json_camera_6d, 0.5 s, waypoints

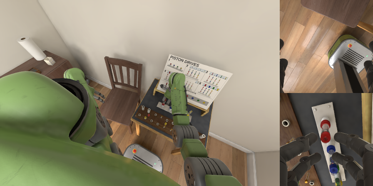R 218 59 810, 0 55 84, 63 -65 43, 24, tips 18 -21 147, 18 20 146, -18 17 146, -18 -17 146. L -338 50 740, 0 55 84, 100 -4 2, 126, tips 18 74 147, 18 -74 147, -18 -74 147, -18 74 147. Base. Camera 831, 0 -55 -84
{"right": {"position": [0.218, 0.059, 0.810], "rotation": [-0.778, -0.525, 0.345, 0.628, -0.650, 0.428], "gripper": 0.024, "thumb": [0.018, -0.021, 0.147], "index": [0.018, 0.020, 0.146], "middle": [-0.018, 0.017, 0.146], "ring": [-0.018, -0.017, 0.146]}, "left": {"position": [-0.338, 0.050, 0.740], "rotation": [-0.044, -0.836, 0.547, 0.999, -0.038, 0.023], "gripper": 0.126, "thumb": [0.018, 0.074, 0.147], "index": [0.018, -0.074, 0.147], "middle": [-0.018, -0.074, 0.147], "ring": [-0.018, 0.074, 0.147]}, "base": [0.000, 0.000, 0.000]}

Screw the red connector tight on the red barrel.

{"right": {"position": [0.221, 0.050, 0.816], "rotation": [-0.999, -0.028, 0.020, 0.034, -0.835, 0.549], "gripper": 0.022, "thumb": [0.018, -0.019, 0.146], "index": [0.018, 0.019, 0.146], "middle": [-0.018, 0.018, 0.146], "ring": [-0.018, -0.018, 0.146]}, "left": {"position": [-0.339, 0.050, 0.740], "rotation": [-0.044, -0.836, 0.547, 0.999, -0.038, 0.023], "gripper": 0.126, "thumb": [0.018, 0.074, 0.147], "index": [0.018, -0.074, 0.147], "middle": [-0.018, -0.074, 0.147], "ring": [-0.018, 0.074, 0.147]}, "base": [0.000, 0.000, 0.000]}
